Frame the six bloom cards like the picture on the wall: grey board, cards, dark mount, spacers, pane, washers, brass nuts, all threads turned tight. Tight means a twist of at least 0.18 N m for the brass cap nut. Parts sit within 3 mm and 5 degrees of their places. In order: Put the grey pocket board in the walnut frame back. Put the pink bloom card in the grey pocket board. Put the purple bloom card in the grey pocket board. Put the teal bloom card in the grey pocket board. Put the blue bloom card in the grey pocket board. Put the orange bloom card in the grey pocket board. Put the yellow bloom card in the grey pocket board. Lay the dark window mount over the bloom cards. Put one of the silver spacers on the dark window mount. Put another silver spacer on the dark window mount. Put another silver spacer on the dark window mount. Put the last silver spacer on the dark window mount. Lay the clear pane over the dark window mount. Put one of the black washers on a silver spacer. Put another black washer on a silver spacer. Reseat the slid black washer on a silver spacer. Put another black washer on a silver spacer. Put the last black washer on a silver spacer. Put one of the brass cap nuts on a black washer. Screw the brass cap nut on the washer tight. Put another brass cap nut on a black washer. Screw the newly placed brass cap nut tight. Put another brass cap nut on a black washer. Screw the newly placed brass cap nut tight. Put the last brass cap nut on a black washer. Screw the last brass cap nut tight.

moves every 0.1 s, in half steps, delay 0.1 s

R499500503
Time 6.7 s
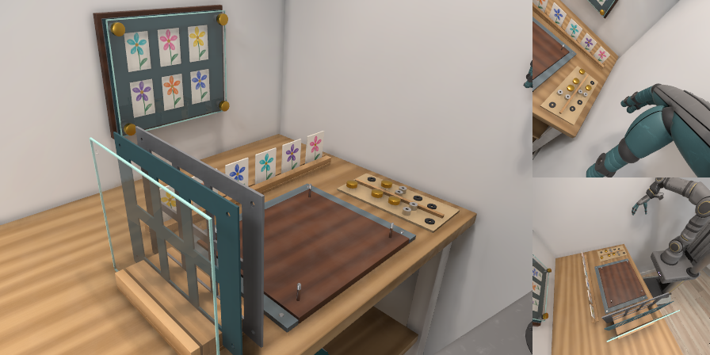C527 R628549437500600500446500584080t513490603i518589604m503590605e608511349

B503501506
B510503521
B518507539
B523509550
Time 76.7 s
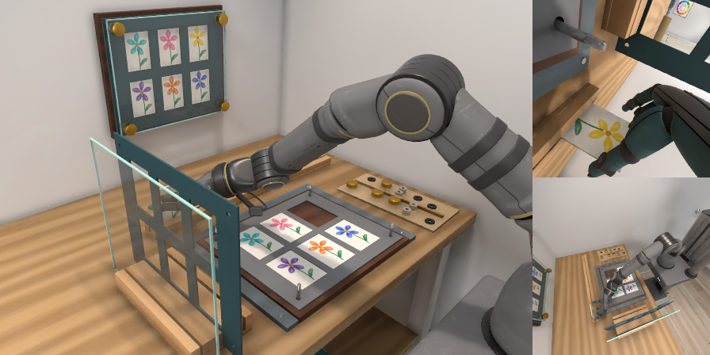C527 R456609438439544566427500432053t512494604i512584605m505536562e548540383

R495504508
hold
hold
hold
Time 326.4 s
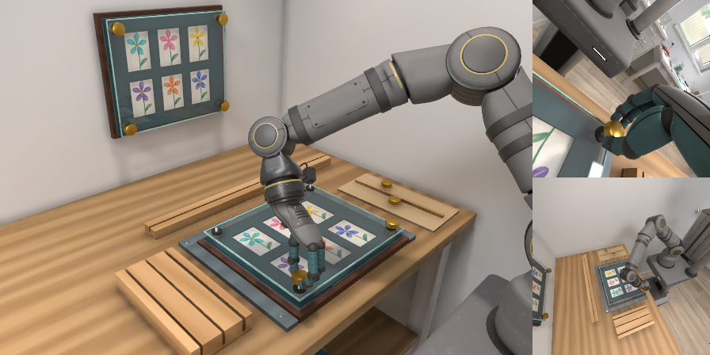C527 R516611385491599489549494413019t513523604i520554605m505555606e575533401

R500514500
R500512500
hold
hold
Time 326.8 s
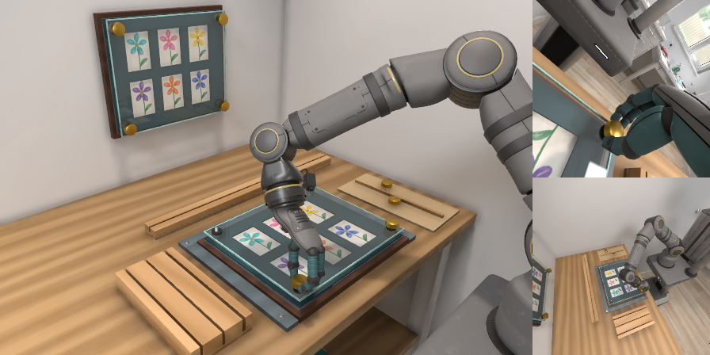C527 R516614385491599487549493413019t513523604i520554605m505555606e575534403

hold
R500500500505500497500t500512497i499496499m500492497
R499498498512500493500
R499498498514500489500
R498498497516500488500
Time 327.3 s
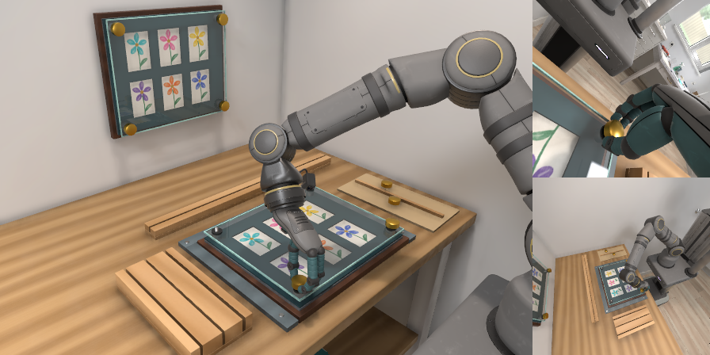C527 R516613385493599491549495413019t513523604i520554605m505555606e573534401

R499500498514500489500t500513497
R499500498514500492500
Rt500515496i499495499m500492497
R500500500505500497500
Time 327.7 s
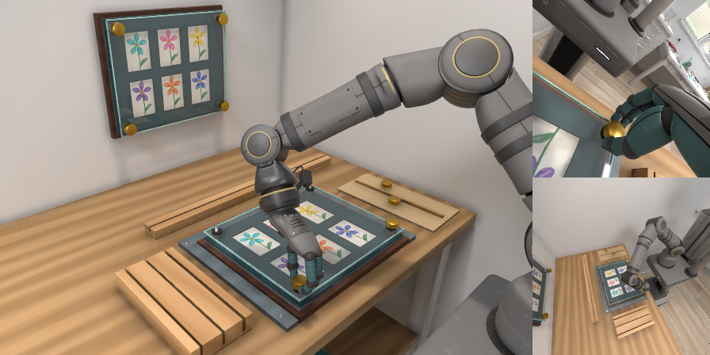C527 R516613385498600498549499413019t513522605i520554605m505554605e571533400

hold
hold
hold
R500500500500544500500
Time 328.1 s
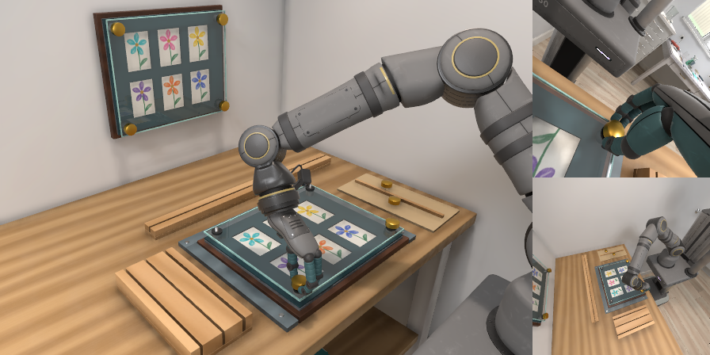C527 R516614385500600500549500413019t513522605i520554605m506554605e571533399

R500500500500586500500
R500498500500622500500
R498498501500634500500t500516495m499492497
R498500501500638500500t499513496i500497499m499493497
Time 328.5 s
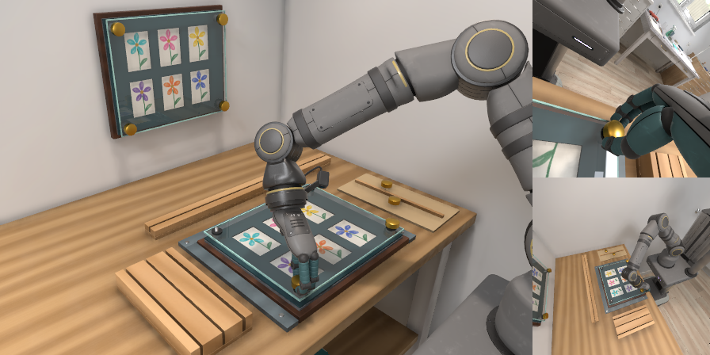C527 R516613384500600500506500400019t513522605i520554605m506554605e580527397

R498500501500638500500
R498498501500638500500t500516496i500496499
R497498502500638500500t501518495m500492497
R497498502500640500500t501520494i499496499
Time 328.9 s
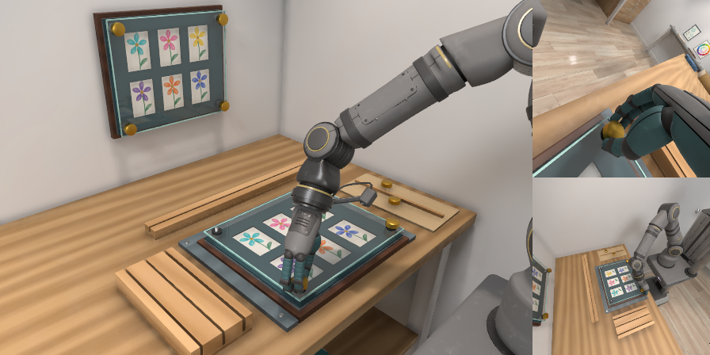C527 R516613384500600500434500425019t512521605i520553605m505554605e590517386

R500500504500632500500m499491497
R503500505500596500500t502520494
R503500505500554500500
hold
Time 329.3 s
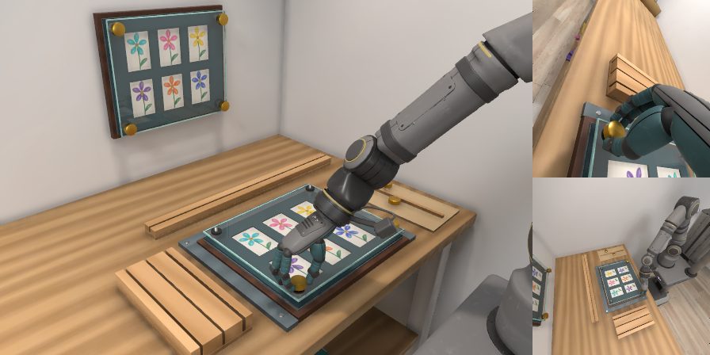C527 R515613384499600500403499477019t512522605i520553605m505554605e592512372

R502500503t502518494i499494498
hold
hold
hold
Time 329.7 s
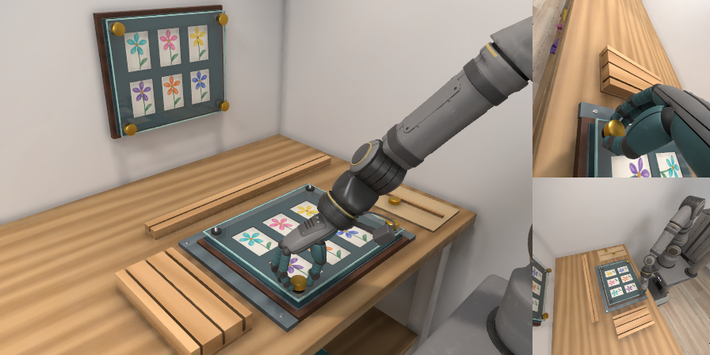C527 R516614384499600500401499487018t513523604i520554605m505555605e592511369

Rt500508498i499497499m500494498
R501498502499492498500t499500500i500499500m500499500
R498498501500456500500t500499500i500501500m500501500
R498498501500416500500t500499500i500501500m500501500
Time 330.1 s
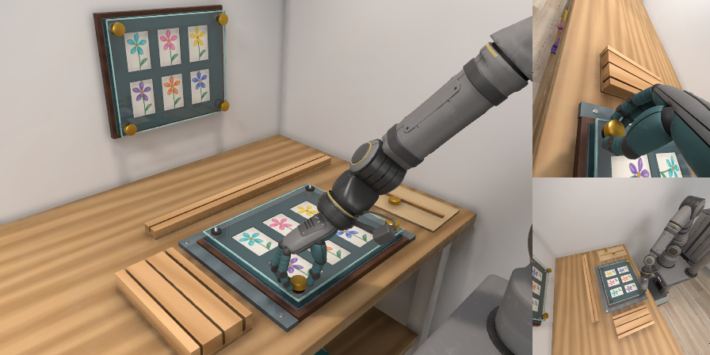C527 R516613384499600500401499485021t513522605i520555605m505556606e592511369

R501500502500384500500t500499500i500502500m500502500
R502502503502368499500t500499500i500503500m500503500
R503504505502362499500t499499499m500503500
R503504505502360499500
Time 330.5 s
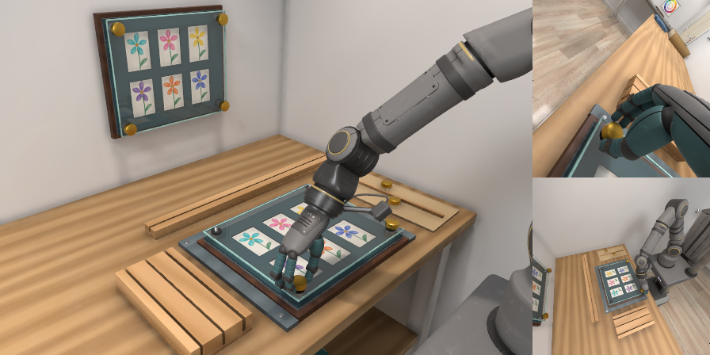C527 R515613384499600499435499424027t514518605i520558605m505559606e589518388

R503504505502360499500
R503502505502360499500t499501500
R502502503502360499500
R502502503502360499500
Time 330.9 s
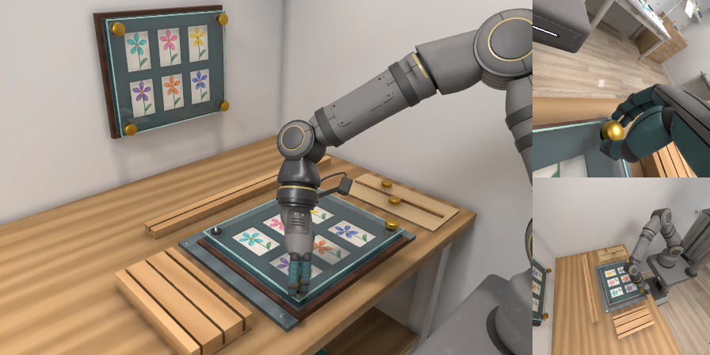C527 R515613384499600499498499400028t513518604i520558605m505559606e582526398

R501500502502360499500
R501500502502360499500i500501500
R501500502502362499500m501500500
R500498500502368499500
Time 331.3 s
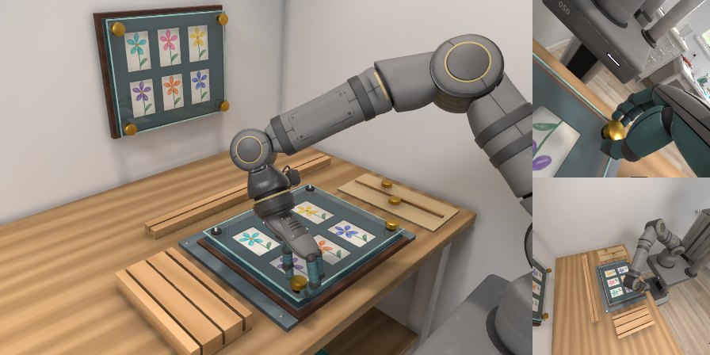C527 R516614385499600500576500435028t513519604i520559605m505559606e566536399

R500498500502404499500
hold
hold
R501498502500494500500
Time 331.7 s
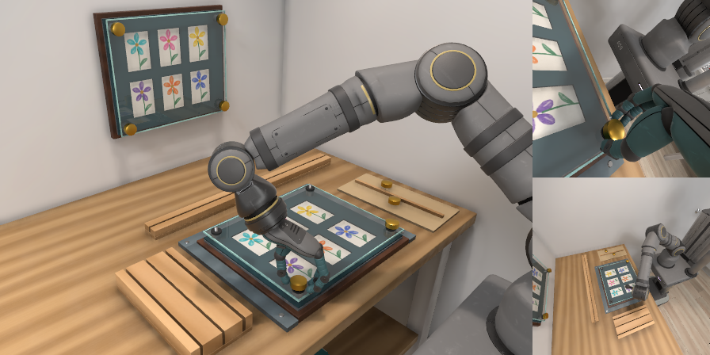C527 R516614384500600500596500472028t513519604i520559605m506559606e562538397

hold
hold
hold
R502500499500502500500t500505500i500496500m500494500
R502500499500510500500
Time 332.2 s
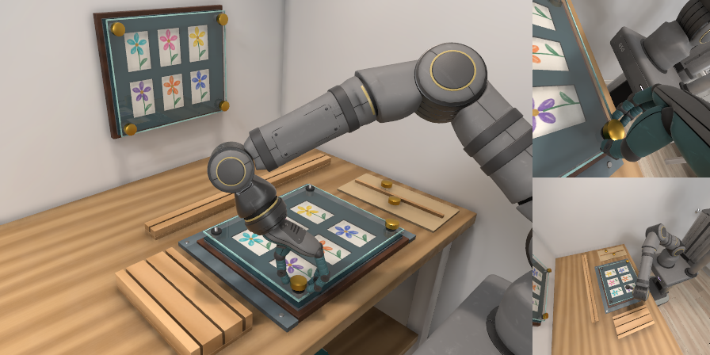C527 R516614384500600500596500472026t513520604i520558605m506558606e562538397

R503500501500546500500t500505500i500496500
R501500502500586500500t500502499i500501500m500499499
R501500502500618500500t501508498i499499499m500498498
R501500502497634499500t502513497i499496499m500495498
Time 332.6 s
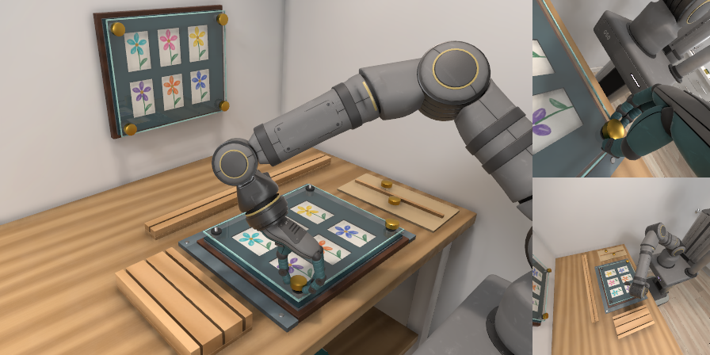C527 R516614384500600501580501440022t512521604i520556605m506555605e565537399

R501498502497640499500t502513497m499494498
R501498502497642499500t502514497i500495499m499493498
R501498502500642500500e581440478
R501498502500642500500i499495499
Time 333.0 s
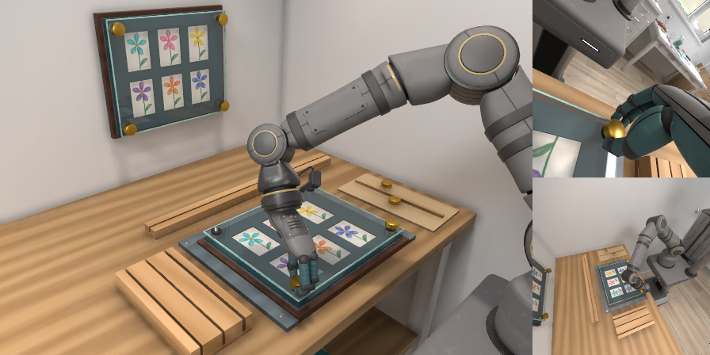C527 R515614384500600500514500401020t512522604i520555605m505554605e577530399

R501498502498642501500
R501498502498642501500
R501498502498642501500
R501498502499642498500
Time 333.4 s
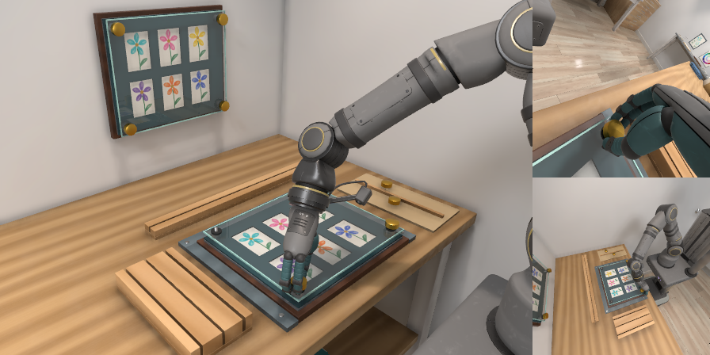C527 R515614384499600500439499420020t512522605i520554605m505554605e589519390

R501498502499642498500
R504500502499634498500e511456366
R505500504500598500500
hold
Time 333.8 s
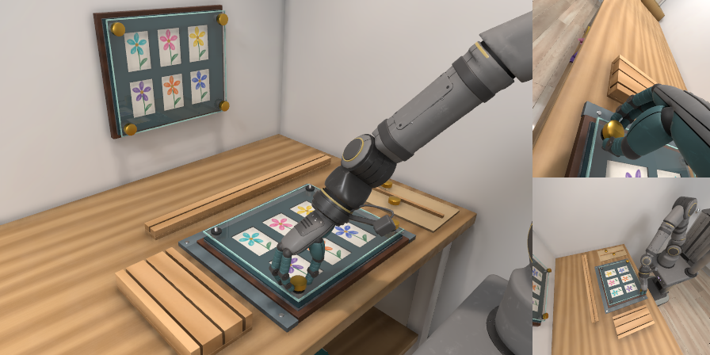C527 R515614384500600499402499482019t512522605i519554605m505554605e592512371

R504500502
hold
R503500501500500500500
hold
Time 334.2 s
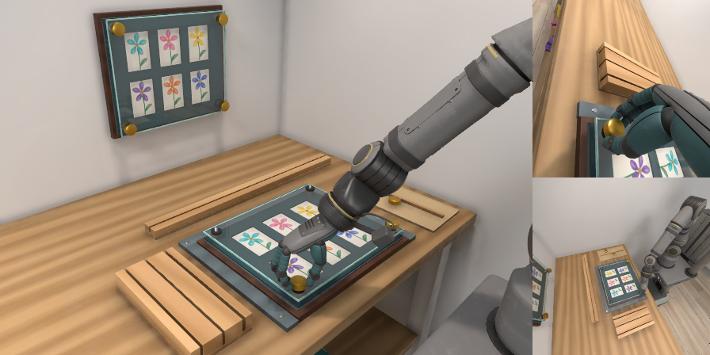C527 R516614385499600500400499492019t513524605i520556605m505555606e592511367

hold
R501500502500500500500
Ri499493498m500492497
hold
hold
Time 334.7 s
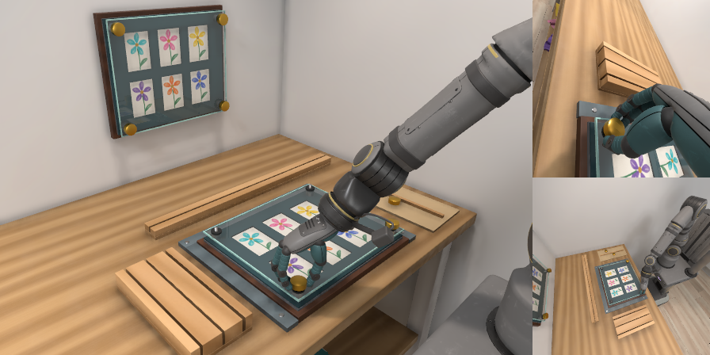C527 R516614385499600500400499493019t513524604i520556605m505555606e592511367

R499498498500450500500t501507498i499496499m500495498
R499496498500406500500t500501500i500499500m500499500
R499498498500372500500t500499500i500501500m500501500
R501500502502360499500i500503500m500503500
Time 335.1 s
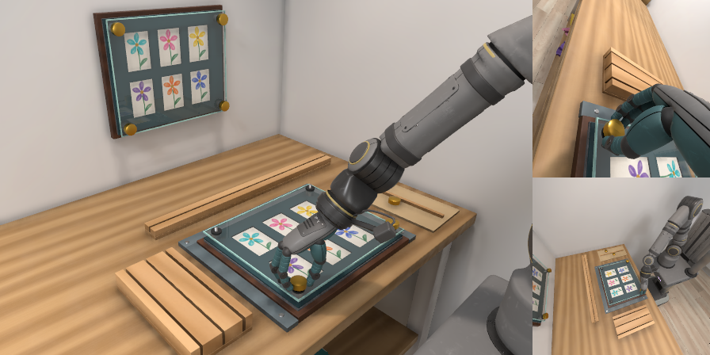C527 R515613384499600499406499465021t514521605i520555605m505555605e592514379

R502502503502356499500t499500499i500504500m500503500
R503504505502354499500t498500499i500504500m500503500
R503504505502352499500i500502500m500503500
R503502505502352499500m500502500
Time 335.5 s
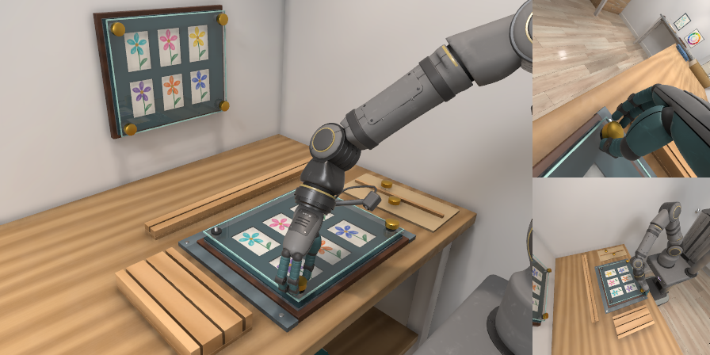C527 R515613384499600499450499413027t514519605i520559605m505558605e587521392

R502500503502352499500
R502500503502354499500t499501500
R501500502502354499500
R501500502502354499500
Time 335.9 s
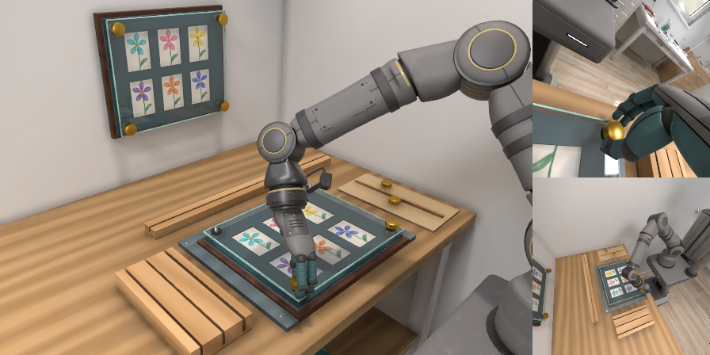C527 R516614384499600500538500408028t513519604i520560605m505560605e572534400

R501500502502354499500t500501500
R499498503502360499500
R498496501500398500500
R500496500499442498500
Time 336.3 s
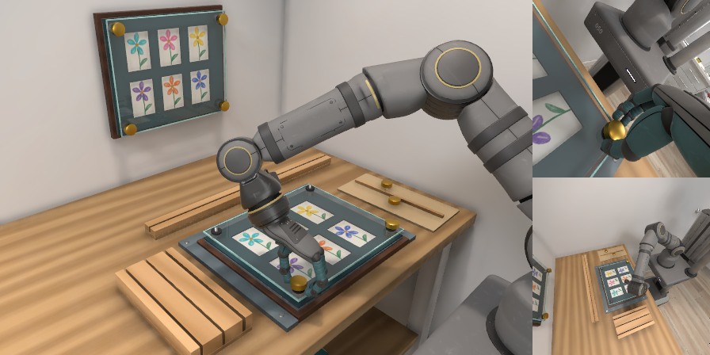C527 R516614385499600500592501462028t513519604i520560605m505560605e562538397

hold
hold
hold
hold
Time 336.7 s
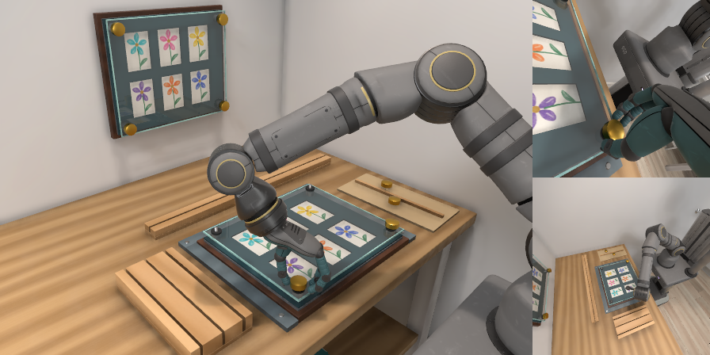C527 R516614384500600499597500477028t513519604i520560605m505560605e562538396

Rt500505500i500496500m501495500
R501500502500508500500
R501500502500544500500t500499500i500496500m500495500
R501500502500586500500t500502499i500501500m500499499
